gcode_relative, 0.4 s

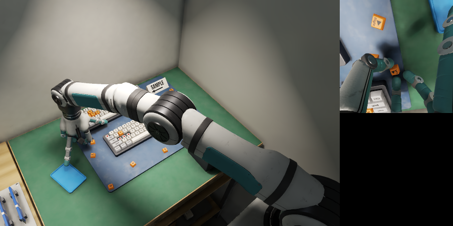R 764 226 23, 1 1 -100, 93 37 2, 26, tips 0 -21 146, 110 -36 132, 12 17 146, -12 17 146, -111 -36 131. Base. Camera 107 382 895, 48 -45 -75, -63 -77 5

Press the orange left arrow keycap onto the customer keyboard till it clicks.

G91 G1 X0.3 Y0.0 Z0.9 A0.0 B0.0 C0.0 S13.8
M100 (thumb) 0.0 6.6 -1.8
M100 (index) -0.5 1.1 1.6
M100 (middle) -3.0 -4.9 -1.7
M100 (ring) 3.0 -4.7 -1.6
M100 (little) 2.1 0.5 1.3
